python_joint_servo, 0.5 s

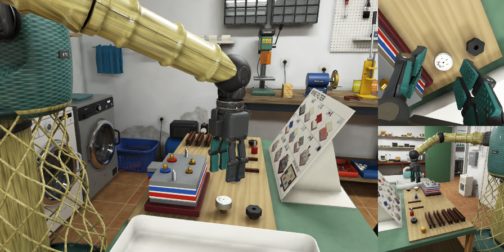R joints 96 48 64 91 94 69 3, 798 -320 984, -1 -1 -100, 62 -78 0, 53. Torso joints 820. Base. Camera 793 -949 1266, -14 95 -27, 99 14 0
arm.servo_j([1.674, 0.842, 1.118, 1.595, 1.636, 1.205, 0.054])
arm.gripper.move(0.053)
torso.move(0.820)
base.move(0.000, 0.000, 0.000)

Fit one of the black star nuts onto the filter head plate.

arm.servo_j([1.586, 0.761, 1.138, 1.359, 1.677, 1.165, -0.876])
